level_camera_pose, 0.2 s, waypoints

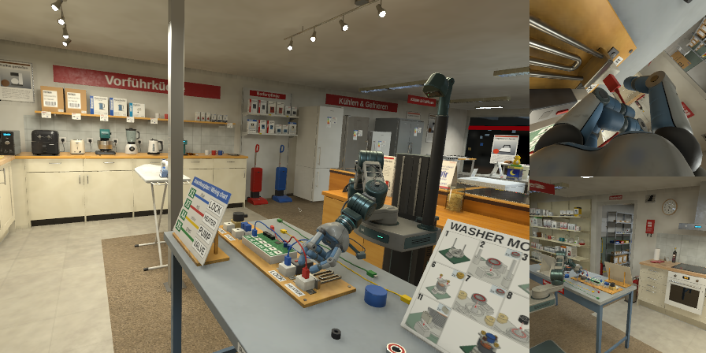R 149 385 848, -68 62 -39, -53 -79 -32, 0, tips 0 24 126, 26 0 158, 0 -18 91, -26 0 157. Base. Camera 467, 1 15 99, 100 -5 0
R537596462432562461447421468000t500500500i500500500m500500500r500500500 B500500500

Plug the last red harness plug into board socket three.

R548590468432562460447421469000t500504495m500495502r499500500
